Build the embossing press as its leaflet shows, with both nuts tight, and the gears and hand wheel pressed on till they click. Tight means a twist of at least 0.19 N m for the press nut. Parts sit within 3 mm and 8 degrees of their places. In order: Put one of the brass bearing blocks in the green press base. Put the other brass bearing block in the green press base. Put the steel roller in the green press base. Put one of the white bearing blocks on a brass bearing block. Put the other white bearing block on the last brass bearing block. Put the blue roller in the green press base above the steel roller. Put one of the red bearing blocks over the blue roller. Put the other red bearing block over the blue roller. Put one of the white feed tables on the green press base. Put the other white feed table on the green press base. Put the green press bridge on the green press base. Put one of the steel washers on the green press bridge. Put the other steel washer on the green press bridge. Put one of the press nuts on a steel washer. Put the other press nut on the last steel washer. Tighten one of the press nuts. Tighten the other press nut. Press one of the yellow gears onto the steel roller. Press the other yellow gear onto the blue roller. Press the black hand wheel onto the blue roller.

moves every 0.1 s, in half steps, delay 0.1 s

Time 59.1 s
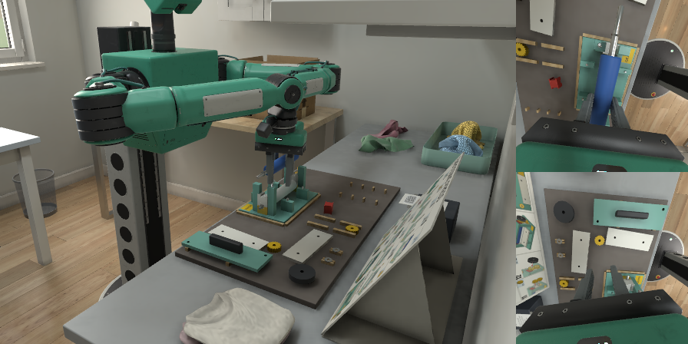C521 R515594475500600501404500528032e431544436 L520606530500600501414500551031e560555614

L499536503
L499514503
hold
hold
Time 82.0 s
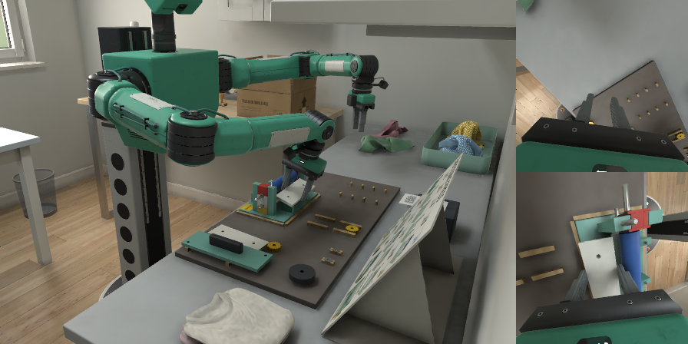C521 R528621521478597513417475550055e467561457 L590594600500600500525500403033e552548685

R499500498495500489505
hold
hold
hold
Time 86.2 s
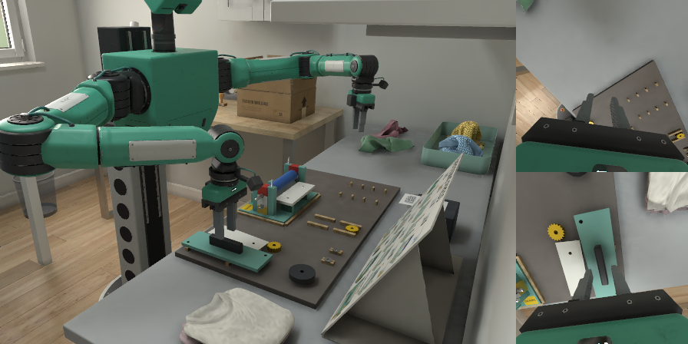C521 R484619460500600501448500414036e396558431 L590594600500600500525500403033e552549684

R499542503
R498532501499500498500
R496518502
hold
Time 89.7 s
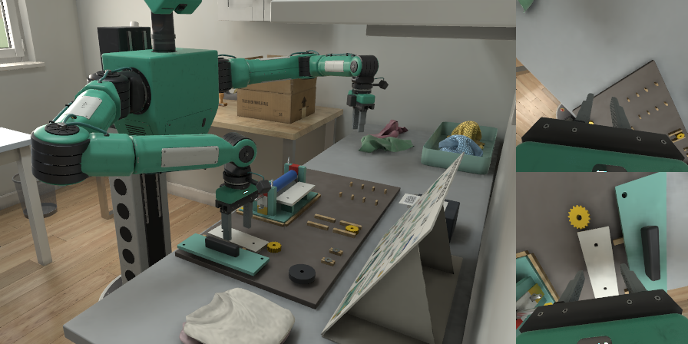C521 R490628477500600500442500419069e411561431 L590594600500600500525500403033e552549684

hold
hold
hold
hold
hold
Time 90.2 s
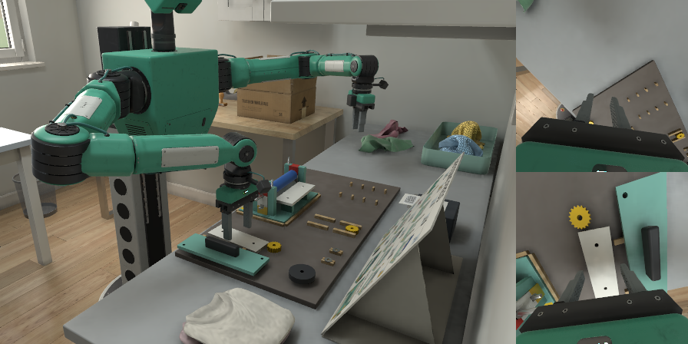C521 R490628477500600500442500419069e411562431 L590594600500600500525500403033e552548684

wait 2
R498516501
R497532504
R497528504499500498500
hold
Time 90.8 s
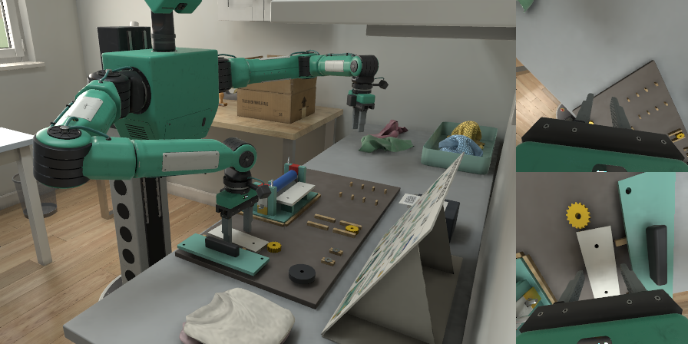C521 R490633478500600500442500419069e411564432 L590594600500600500525500403033e552548684

hold
hold
R498498501500500500460
R498498501500500500460
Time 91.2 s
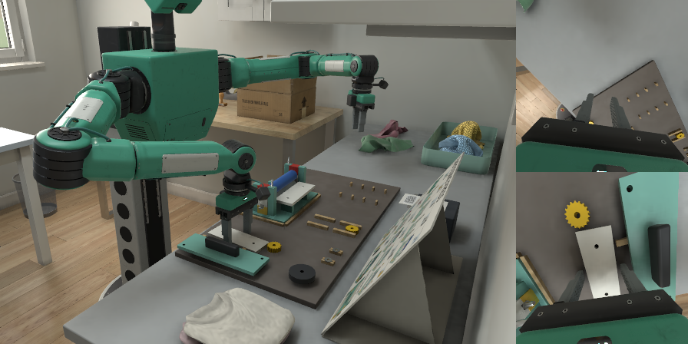C521 R490633478501600499442500419056e411564432 L590594600500600500525500403033e552548684

R498498501500500500460
R498498501500500500490
R498498501500500500490
R498498501502500499490
hold
R497500499500500500500
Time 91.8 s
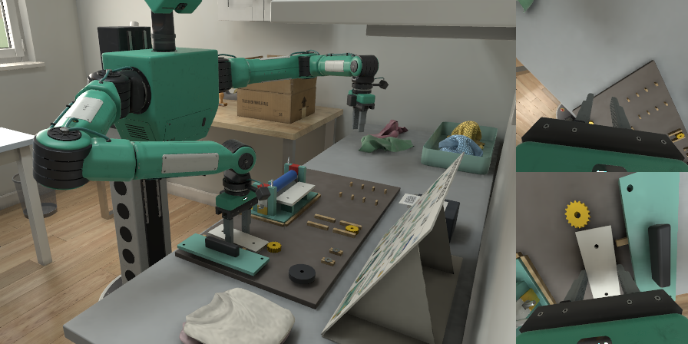C521 R490633478501600500442501419055e411564432 L590594600500600500525500403033e552548684

hold
hold
hold
R500464500
R501424502500502500500
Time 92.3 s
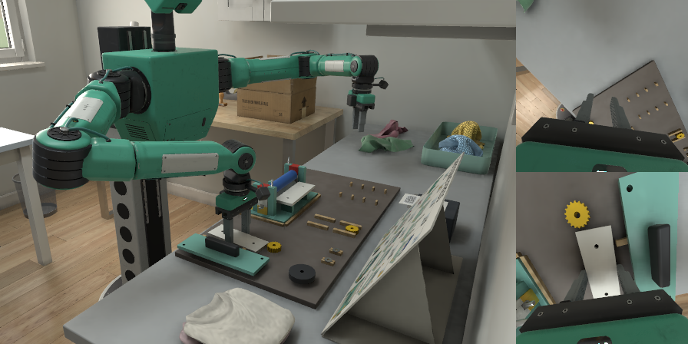C521 R490633478501600499442500419055e411564432 L590594600500600500525500403033e552548684

R503392514502510499500
R507384535504522498500e517456498
R518396570508544494500e543462505
R529418600508566489500e565472509
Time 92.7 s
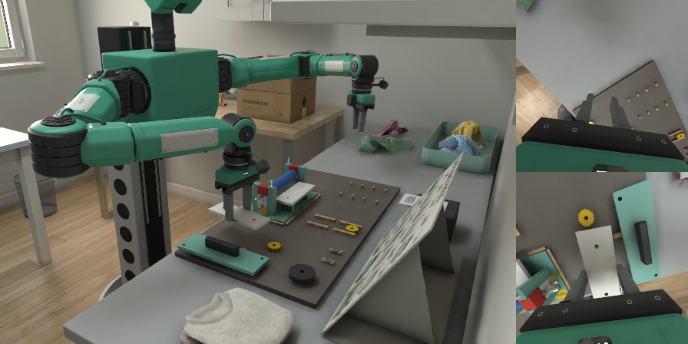C521 R492611482502600501433503426055e414555431 L590594600500600500525500403033e552549684

R534442618509580486500e582480516
R535456626510588484500
R536470627506588481500
R537478625503588480500
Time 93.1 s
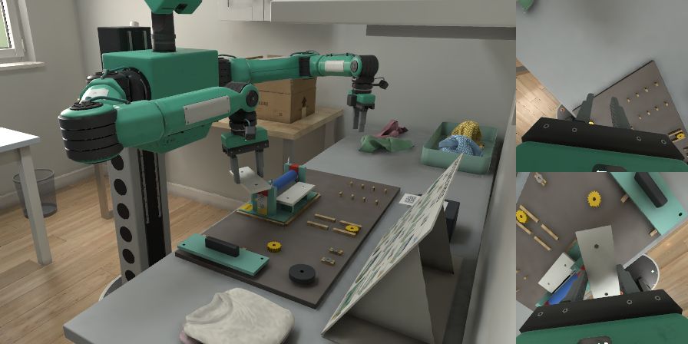C521 R498601504512599503406513468055e428551434 L590594600500600500525500403033e552549684

R536490623501588479500
R532504619499586480500
R525526597496572484500
R517548568496552488500e590518570 Le501500497
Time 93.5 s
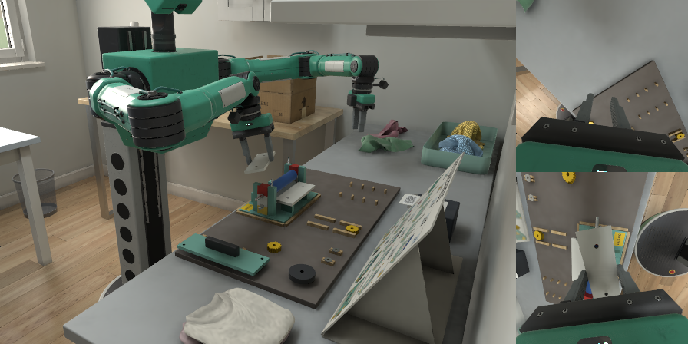C521 R505599529525597492408526528055e456549448 L590594600500600500525500403033e552549684

R507570535499528494500
R499578512
R496562497
R496540497
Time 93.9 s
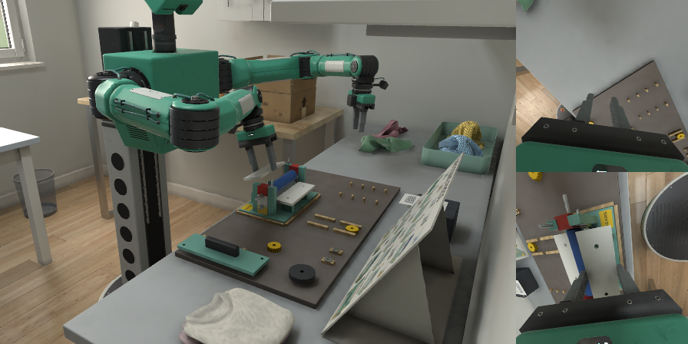C521 R508612538526595484418531549055e469555458 L590594600500600500525500403033e552548684

R497518499
hold
hold
R496498500
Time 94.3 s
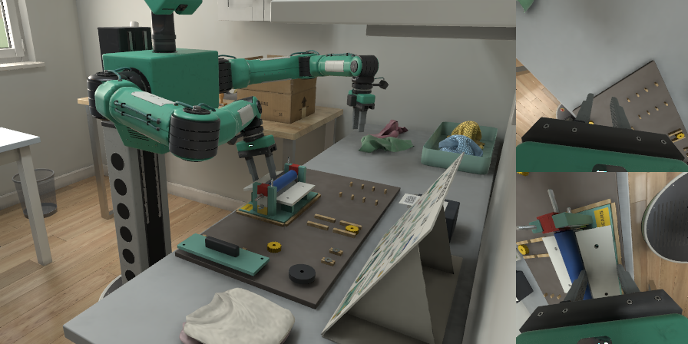C521 R508618538527595484418531549055e468559458 L590594600500600500525500403033e552548685

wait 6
R496498497
hold
hold
hold
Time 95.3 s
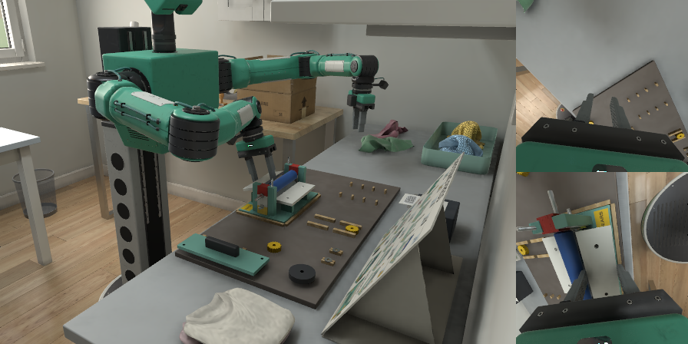C521 R508618538527595485418531549055e468559458 L590594600500600500525500403033e552548684

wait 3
R497502499
R500506500499500498500
R502508499
R502510499
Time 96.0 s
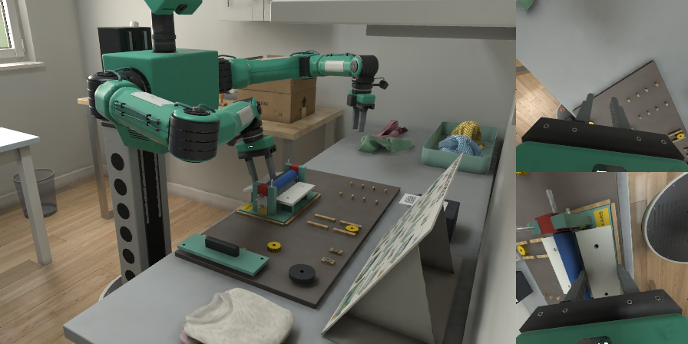C521 R508619538527595484418531548055e468560458 L590594600500600500525500403033e552548684

R499510498
R499508498
R499504498
hold
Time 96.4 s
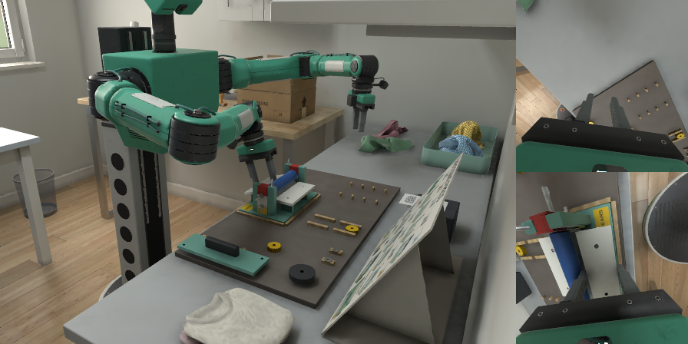C521 R509621538527595484418532549055e468561458 L590594600500600500525500403033e552548684

R497498499
hold
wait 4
R497500499503500505500
R497502499506500512500
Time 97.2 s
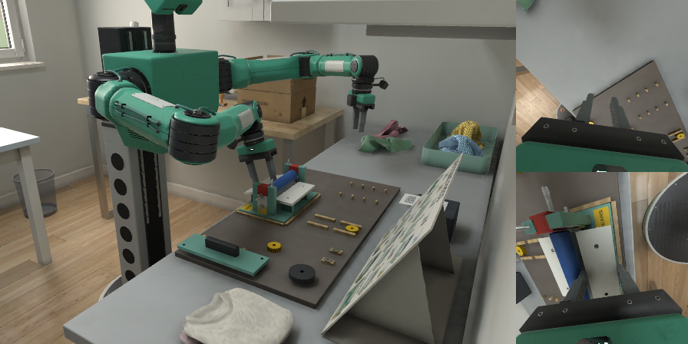C521 R509621538526595485418530549055e468561458 L590594600500600500525500403033e552548684

R497502499509500518500
R497502499510500515510
R496502500506500508505
R501498497
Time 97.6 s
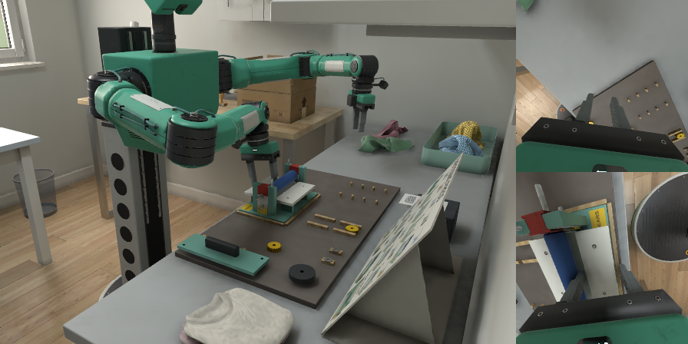C521 R508621538516598491416519550064e467562457 L590594600500600500525500403033e552548684

hold
R498498501500500500500
hold
hold
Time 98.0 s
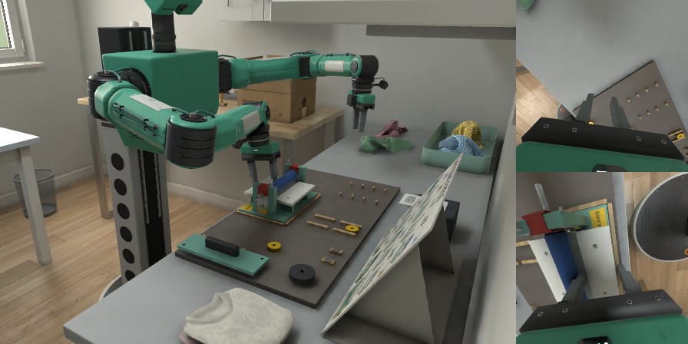C521 R508621538516598491416518550060e467562457 L590594600500600500525500403033e552548684

R499498498
hold
R497496499
R496490500
R494478501
R491456505
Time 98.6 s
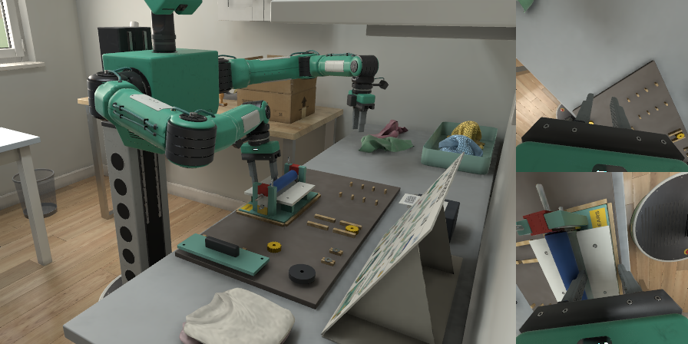C521 R508621538516598491416518550060e467562457 L590594600500600500525500403033e552548684

R485438506
R483430498500496500500
R481434481501486502500
R475452439502464504500
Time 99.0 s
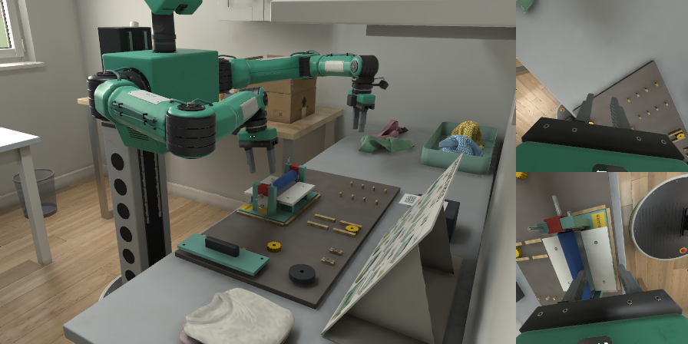C521 R506608538516598491414518548060e465554455 L590594600500600500525500403033e552548684

R467470398504444507476
R460488374502434508500
R458498366502430508500
R459508368500428509500e354504440
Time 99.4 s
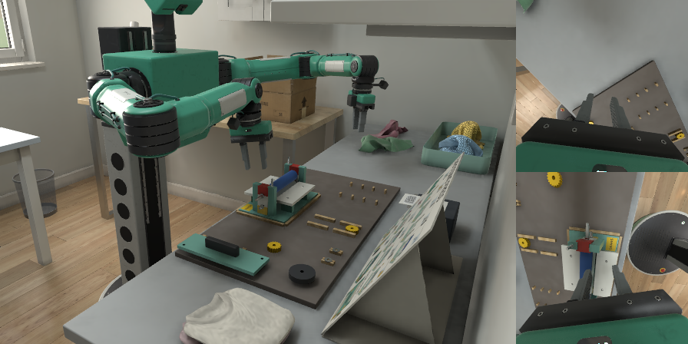C521 R500602520514599497403515518036e446553442 L590594600500600500525500403033e552548684

R462512369498428510500
R460516370497426508500
R457522369497428508500
R459526368496430509500
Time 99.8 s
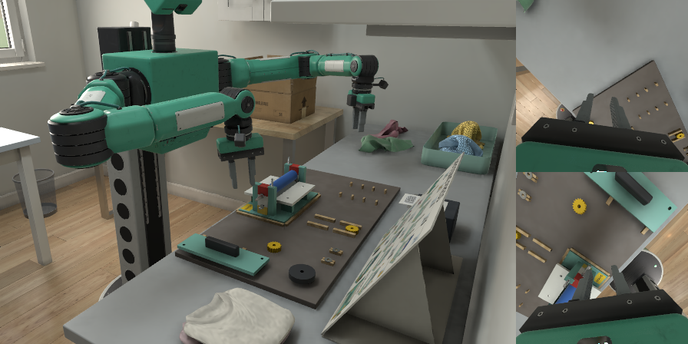C521 R492605493508600503406509467036e417554432 L590594600500600500525500403033e552548685

R461532372495430507500
R465538383494434505500e432504499
R468544395494442505500
R479540430495462503500
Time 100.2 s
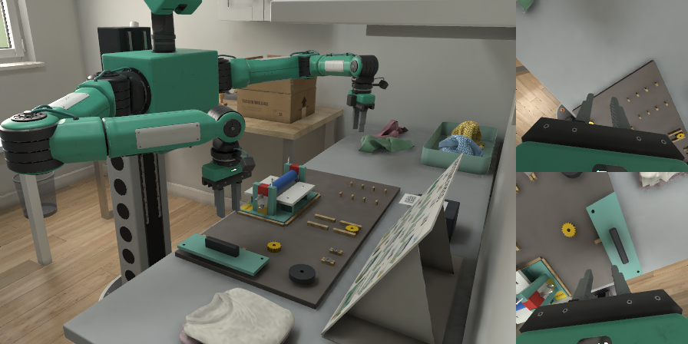C521 R484613464501600502436502423036e395556431 L590594600500600500525500403033e552548684

R487536462496478502500
R494520485
hold
hold
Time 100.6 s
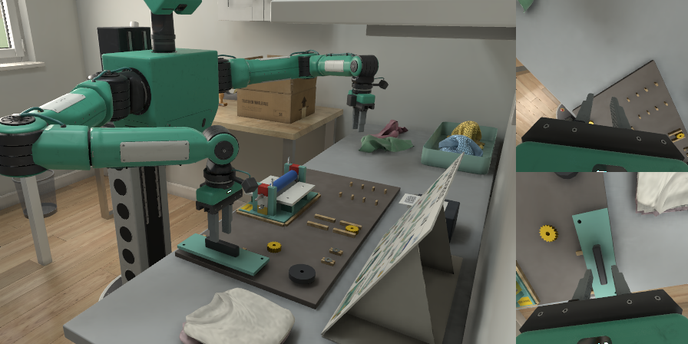C521 R482619456500600500448500415036e393558431 L590594600500600500525500403033e552548684

hold
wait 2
R501498502
hold
R499498503
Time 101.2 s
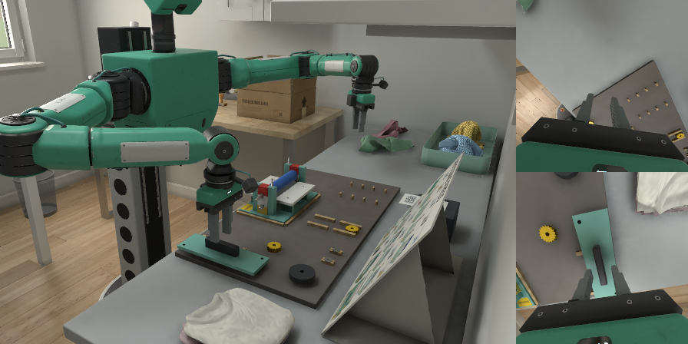C521 R482619456500600500448500415036e393558431 L590594600500600500525500403033e552548684

hold
hold
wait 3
R499518503499498498500
R500536504
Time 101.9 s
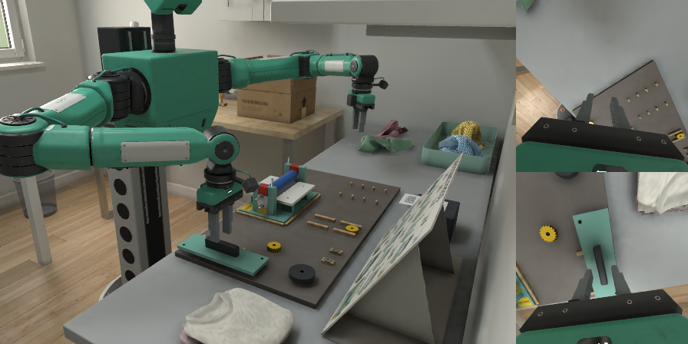C521 R482619456500600500448500415036e393558431 L590594600500600500525500403033e552548684

R500542504
R499534503
R498520501
hold
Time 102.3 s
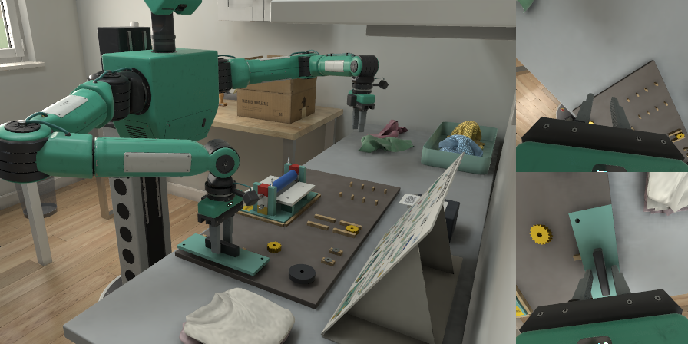C521 R482628457500600499449500414036e394561431 L590594600500600500525500403033e552548684

hold
R498498501499500498464
hold
hold
